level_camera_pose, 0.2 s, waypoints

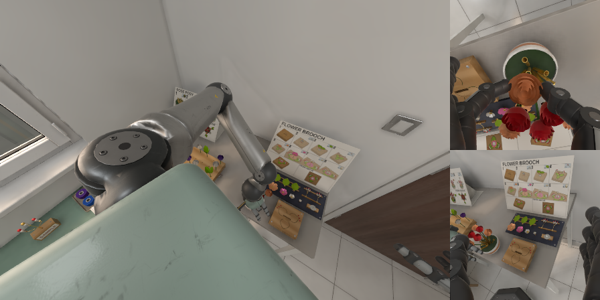R 473 424 22, -4 44 90, 97 25 -7, 126, tips 0 -75 145, 23 74 147, 0 74 147, -23 74 147. L 124 711 245, 13 98 16, -58 -6 81, 30, tips 0 25 144, 23 -78 145, 0 -23 146, -23 -87 141. Base. Head 49 52. Camera 866, 0 79 61, 100 0 0
R618606255496544590597525493126t500500500i500500500m500500500r500500500 L531678311513598516442494581030t500500500i500500500m500500500r500500500 B500500500 E500500

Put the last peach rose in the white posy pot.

R618606256496544590597524493126 Lt500501500m500500499r500499500 E499499
